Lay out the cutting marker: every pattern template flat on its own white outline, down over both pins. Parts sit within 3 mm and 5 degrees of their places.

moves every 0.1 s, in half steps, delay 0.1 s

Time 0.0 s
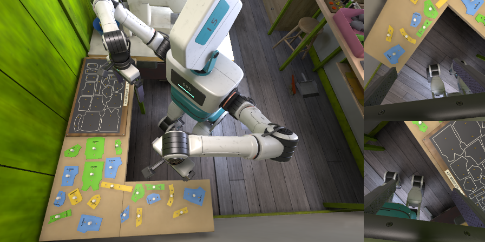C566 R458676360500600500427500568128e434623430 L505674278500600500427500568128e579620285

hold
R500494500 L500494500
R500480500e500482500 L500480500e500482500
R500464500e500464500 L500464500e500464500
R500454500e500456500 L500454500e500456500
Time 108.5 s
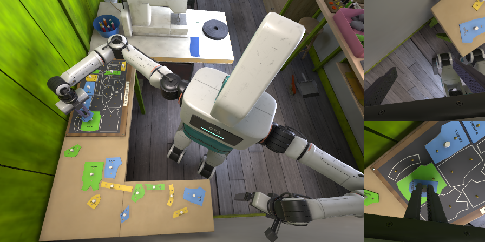C566 R391729359500600500569500573012e445658411 L587699242500600500413500549128e661637248

R499500496 L502500499 B499500484
R498500494 L503500500
hold
hold
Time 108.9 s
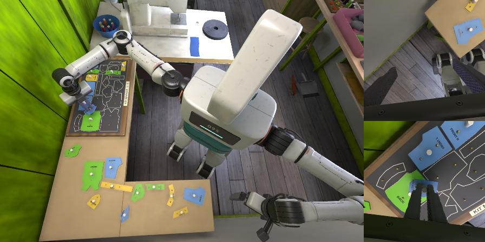C566 R392729363500600500571500571012e447658414 L584699241500600500414500551128e659638246

hold
hold
hold
R502500506500508500500
R503500513500518500500
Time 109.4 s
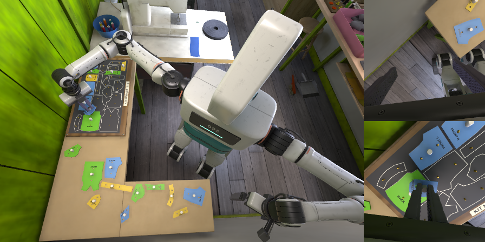C566 R392729363500600500571500570012e447658414 L584699241500600500414500551128e659638246

R503500523500532500500
R504498530500542500500
R506498539500554500500
R508500545500562500500
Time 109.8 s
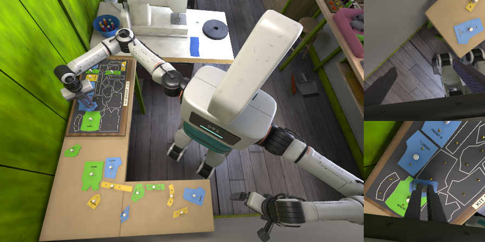C566 R393729369500600500587500549012e450658416 L584699241500600500414500551128e659638246

R511500548500564500500e530500527
R511500548500566500500e528504524
R509500549500566500500
R508500548500566500500
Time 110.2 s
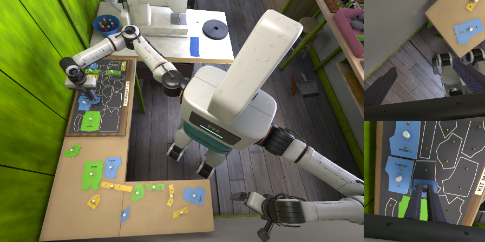C566 R395729379500600500600500501012e456657422 L584699241500600500414500551128e659638246

R510500546500566500500
R508500548500566500500e524498517
R509500549500566500500e528500518
R511500548500566500500e527498517
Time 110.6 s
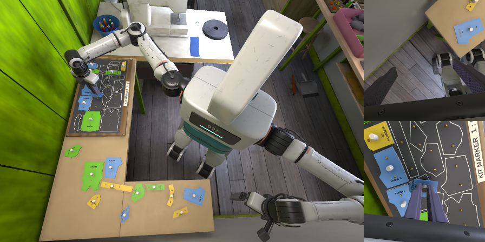C566 R397729390500600500588500452012e462656426 L584699241500600500414500551128e659638246

R510500546502564499500e526500515
R508500548502564499500
R508500548500566500500
R508500548500566500500
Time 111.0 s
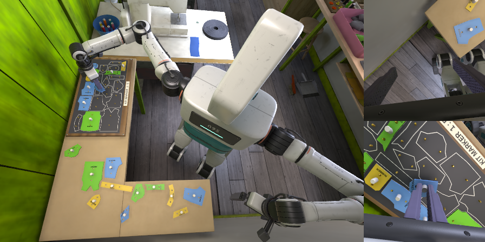C566 R399729400500600500554500416012e467656429 L584699241500600500414500551128e659637246

R508500548500566500500e522500511
R510500546500566500500e522504511
R509500549501566502500
R509500549501566502500
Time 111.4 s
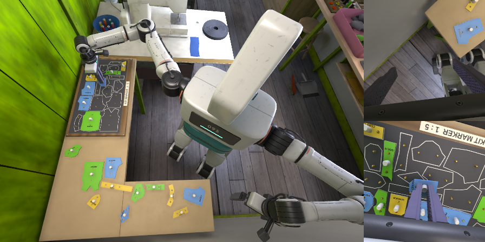C566 R401729411500600499506499400012e472655432 L584699241500600500414500551128e659638246

R510500546500566500500
R508500548502566499500e515500506
R508500548502564499500
R510500546500564500500
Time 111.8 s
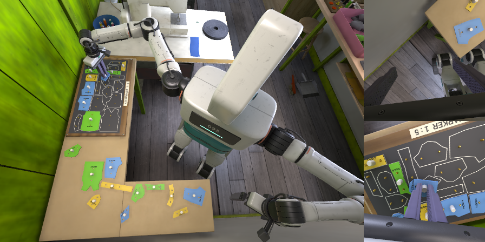C566 R403729421500600500456500410012e476654434 L584699241500600500414500551128e659638246

R511498548500566500500
R508498548500566500500e514500504
R508500548500566500500e511502504
R508502548500564500500e511502504
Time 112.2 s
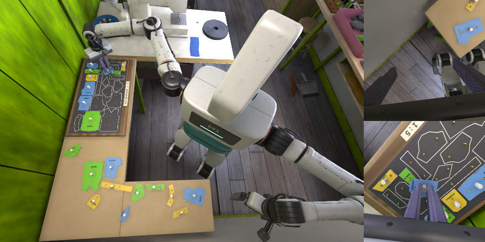C566 R405729433500600499415500448012e480654435 L584699241500600500414500551128e659638246

R508502545501560502500
R509506539503554500500
R505510532502544499500
R505512525500534500500
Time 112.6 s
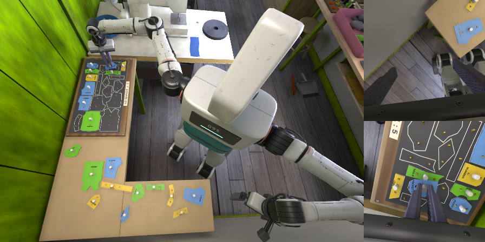C566 R407730441500600500402500483012e482653435 L584699241500600500414500551128e659637246

R504516517500524500500
R502518512500516500500
R499516506500510500500
R500514503
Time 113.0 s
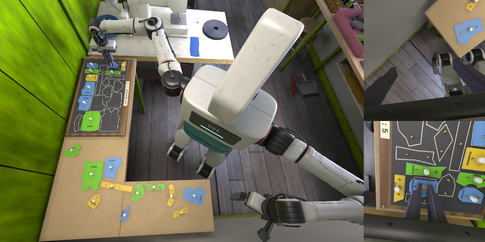C566 R408733445500600500400500500012e481654435 L584699241500600500414500551128e659637246

hold
hold
hold
hold
R501506502500502500500
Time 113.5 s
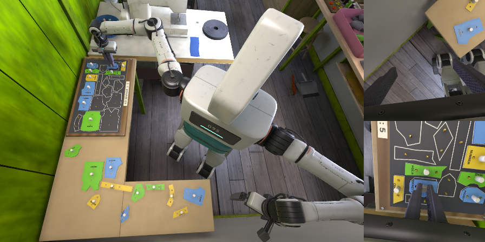C566 R408735445500600500400500501012e481655435 L584699241500600500414500551128e659637246

R501512502
R500516500
R500516500e500512500
R500514500e500512500
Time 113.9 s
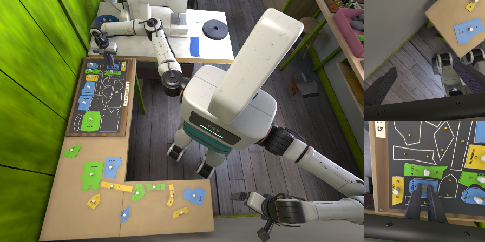C566 R408737445500600500400500502012e481656435 L584699241500600500414500551128e659637246

R500510500e503510500
R500506500e500502500
hold
hold
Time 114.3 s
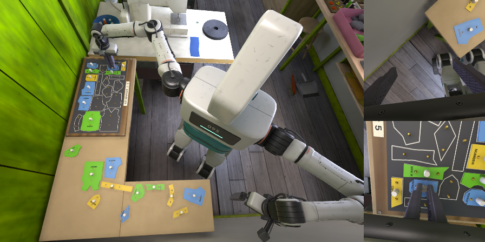C566 R408739445500600500400500502012e481658435 L584699241500600500414500551128e659638246

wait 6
R500500500500502500514
hold
hold
hold
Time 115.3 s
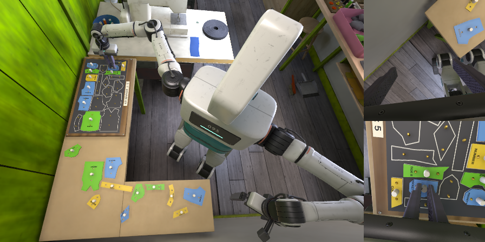C566 R408739445500600500400500502025e481658435 L584699241500600500414500551128e659638246

hold
R500496500
R498486494500496500500
R497472484500490500500
R494468461500480500500
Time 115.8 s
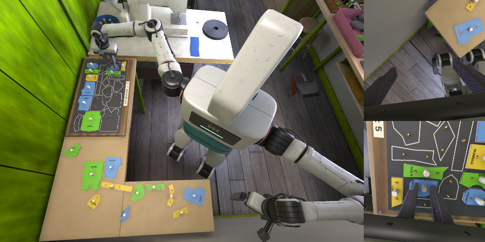C566 R407738445500600500400500501026e481657435 L584699241500600500414500551128e659638246

R488472435500466500500
R482480409500452500500e485494494
R481488389499442498500e471502490
R478492378499436498500e463504486
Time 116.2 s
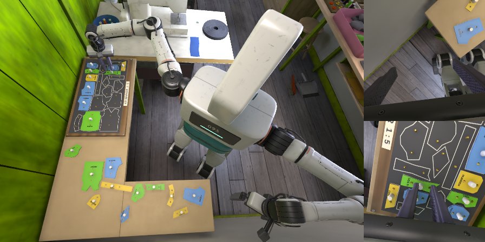C566 R405732431500600500403500477026e480654435 L584699241500600500414500551128e659638246

R475496375500436500500e453504481
R475500375498436501500
R475502375497434500500
R474500377499434498500
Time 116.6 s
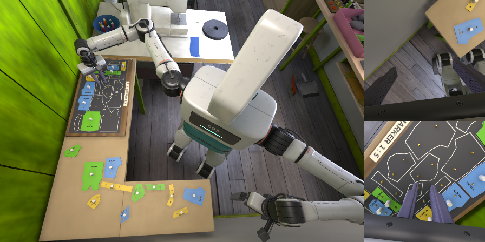C566 R400731404500600500425500433026e470654431 L584699241500600500414500551128e659638246

R472500378500436500500e433510457
R472500378498436501500e434516451
R474500377498436501500e432514442
R472500378500436500500e428516432
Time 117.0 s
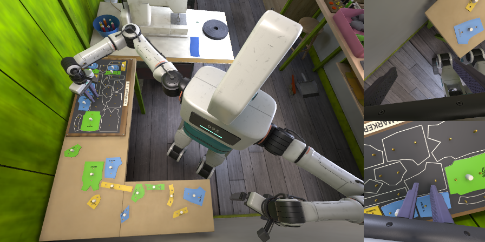C566 R394731377500600500467500406026e454656421 L584699241500600500414500551128e659638246

R469500378500436500500
R469500378498436501500
R470502379498434501500
R468500379498434501500
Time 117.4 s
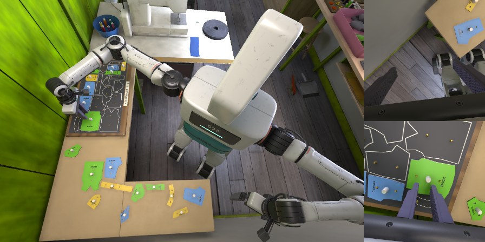C566 R387731350500600500516500401026e439659404 L584699241500600500414500551128e659638246

R466500377500436500500
R469502383500440500500
R472508396498444501500
R477514418498454501500
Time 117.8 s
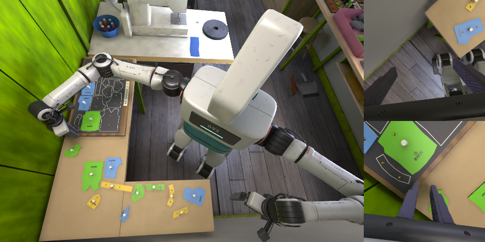C566 R381731323501600500561500420026e429662380 L584699241500600500414500551128e659638246

R482522437500466503500
R486532457500478503500
R491538476498486501500
R495536491
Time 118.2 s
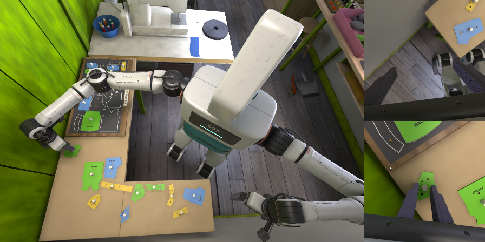C566 R377736308501600501580500440026e427665363 L584699241500600500414500551128e659638246

R497530497498498501500
R500522497
hold
hold
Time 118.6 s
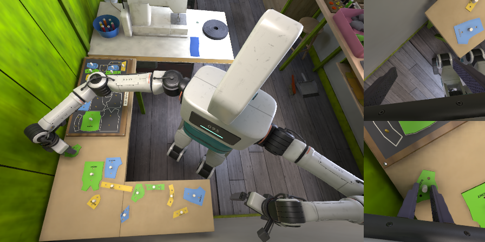C566 R376743307501600500582500443026e427668361 L584699241500600500414500551128e659638246

hold
R498500501500500500483
hold
hold
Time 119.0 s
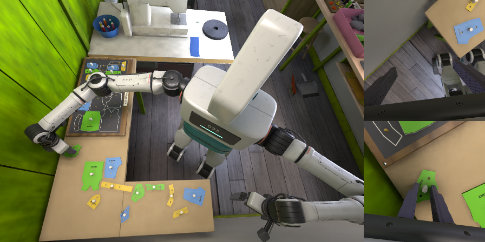C566 R376743307500600500582500443026e427668361 L584699241500600500414500551128e659638246

hold
hold
hold
R500498500
R500496500500500500497
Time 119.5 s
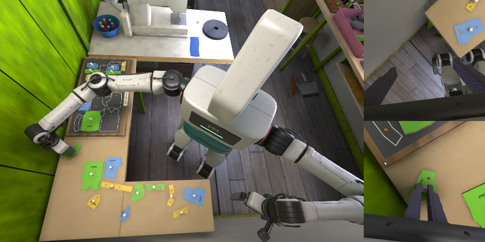C566 R376743307500600500582500443012e427668361 L584699241500600500414500551128e659638246

R501482502500500500497
R504460505500500500497
R508448516500496500497
R518446532500490500497
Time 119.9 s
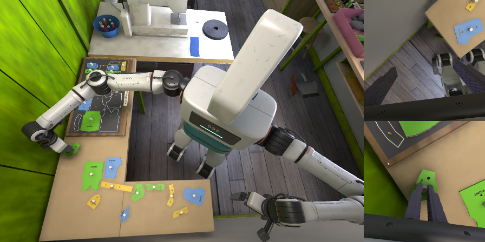C566 R377737308500600500582500443012e427666362 L584699241500600500414500551128e659638246

R528456552500484500505
R540472573500480500500
R547486588502476499500
R550496599500474497500
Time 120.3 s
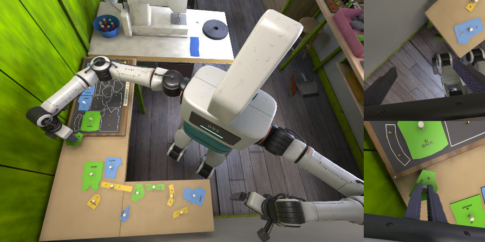C566 R383729321499600500589501454012e429663378 L584699241500600500414500551128e659638246

R551500603500472497500
R552500605500470497500
R550502604500470497500e556488594
R548502606500472497500e564494590
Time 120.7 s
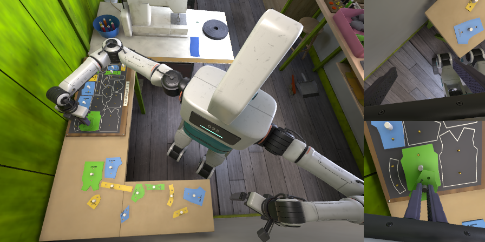C566 R395729344499600500597501475012e438659401 L584699241500600500414500551128e659638246

R547500607502472499500
R545500608502472499500
R542502608502472499500e577492566
R542500608500472497500e584494561
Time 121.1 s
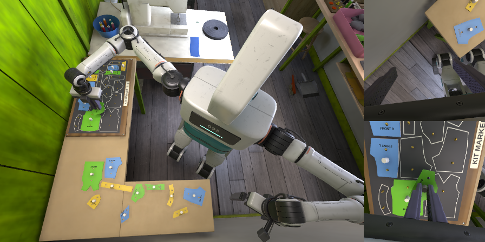C566 R405729367500600500600501496012e454657420 L584699241500600500414500551128e659638246

R541500609500470497500e584494552
R538500609502470499500e587496545
R534502604500472500500
R530504597500476500500
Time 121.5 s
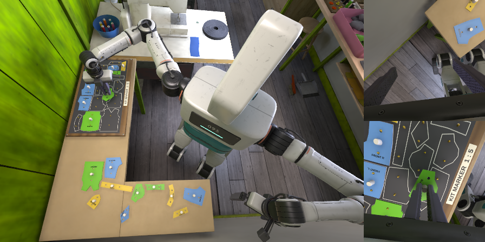C566 R413729391500600500598500518012e473656432 L584699241500600500414500551128e659638246

R526508582502480499500
R521512566503482500500e540504511
R514516551503486500500
R508518535500492500500
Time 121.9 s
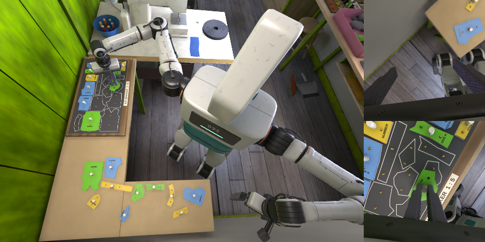C566 R419731408500600500594500533012e487655437 L584699241500600500414500551128e659638246

R505518519500496500500
R503516510
R501510504500498500500
hold
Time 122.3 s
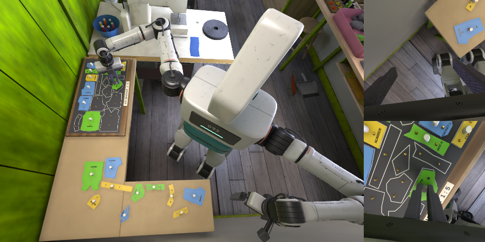C566 R420735412500600500593500536012e489656438 L584699241500600500414500551128e659637246

hold
hold
R502506499
R500512497500498500500
R499516498
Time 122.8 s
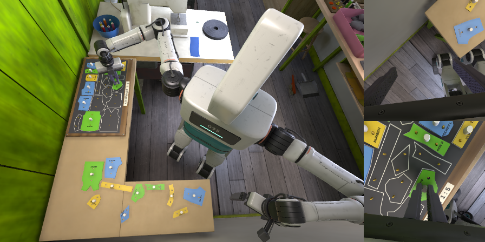C566 R420736412500600500593500536012e490656438 L584699241500600500414500551128e659637246

R500516500
R500516500
R500512500
R500506500
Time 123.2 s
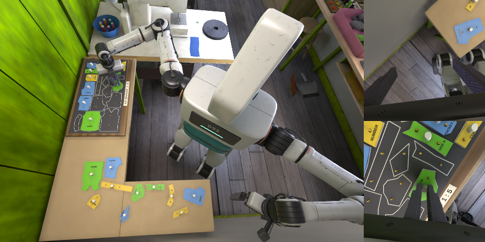C566 R420739412500600500593500537012e489657437 L584699241500600500414500551128e659637246

hold
hold
R500502500500500500514
hold
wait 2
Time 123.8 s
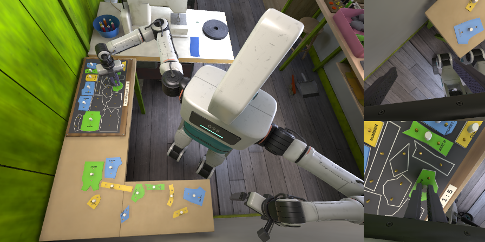C566 R420740412500600500593500537021e488657437 L584699241500600500414500551128e659637246

hold
hold
R500498500
R500494500
R501484494e503500500
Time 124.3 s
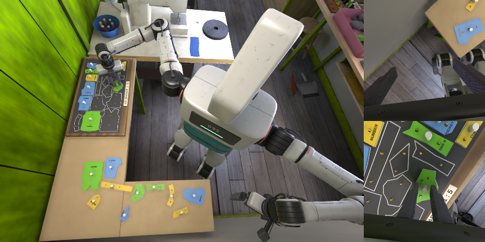C566 R420739412500600500593500537026e489657437 L584699241500600500414500551128e659637246

R500470484e500500500
R499466462
R498472434
R497480409
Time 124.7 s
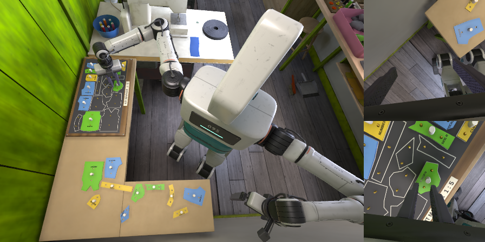C566 R420733406500600500593500537026e488656437 L584699241500600500414500551128e659638246

R498486388e442500483
R499494376e427504474
R501498375e422506468
R502500377e417508459
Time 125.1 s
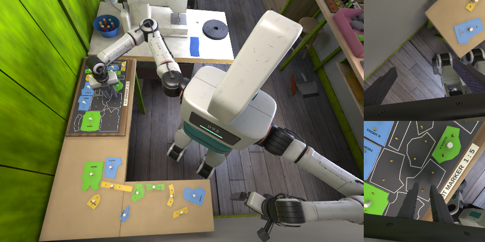C566 R419731381500600500593500537026e475656433 L584699241500600500414500551128e659638246

R504500375e411512449
R505500374
R508500374
R511502375
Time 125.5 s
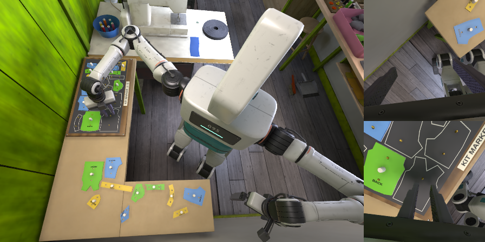C566 R420731353500600501593500537026e456657422 L584699241500600500414500551128e659637246

R509500376
R512500376
R515498376
R516500375
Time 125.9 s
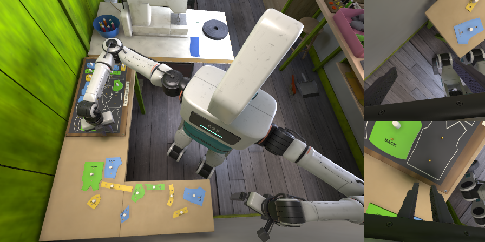C566 R423731322500600501593500537026e435660396 L584699241500600500414500551128e659637246

R518500377
R518502384
R517508395
R514516416
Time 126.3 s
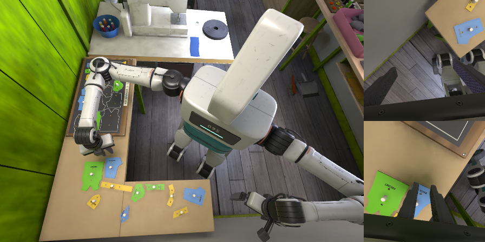C566 R427731299500600501593499537026e428662377 L584699241500600500414500551128e659637246

R510524437e495502437
R508530457e498504457
R504534473
R501536489
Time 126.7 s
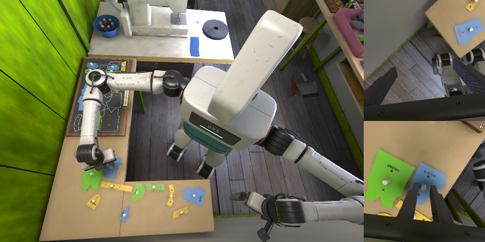C566 R429737287500600501593500537026e427664362 L584699241500600500414500551128e659638246

R500532497
R500522500
R500510500
hold
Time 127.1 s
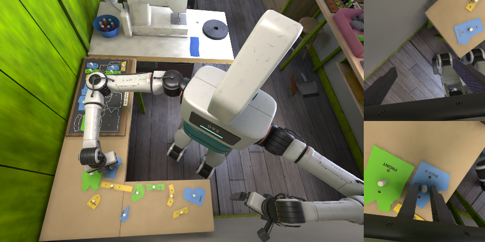C566 R429743286500600500593500537026e427666360 L584699241500600500414500551128e659638246

hold
R500500500500500500483
hold
hold
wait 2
